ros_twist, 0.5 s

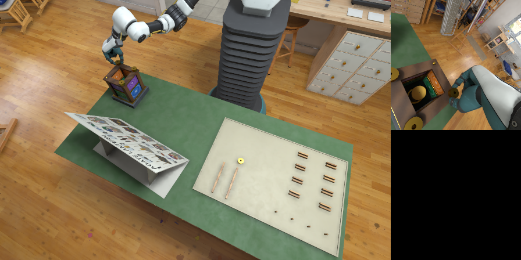R 495 -573 172, -3 0 -100, 37 -93 -1, 9, tips 13 30 125, 18 64 125, 7 44 69, -10 42 61, -22 41 55. Base. Camera 1055 46 823, -43 -19 -88, -33 94 -4

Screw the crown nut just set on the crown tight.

twist: {linear: {x: 0.000, y: 0.000, z: 0.000}, angular: {x: 0.00, y: 0.00, z: 0.00}}
gripper: {position: 0.016}
thumb: {thumb_x: -0.005, thumb_y: -0.036, thumb_z: 0.008}
index: {index_x: -0.002, index_y: 0.037, index_z: 0.008}
middle: {middle_x: 0.000, middle_y: 0.000, middle_z: 0.000}
ring: {ring_x: 0.000, ring_y: 0.000, ring_z: 0.000}
little: {little_x: 0.000, little_y: 0.000, little_z: 0.000}
cmd_vel: {linear: {x: 0.000, y: 0.000}, angular: {z: 0.000}}
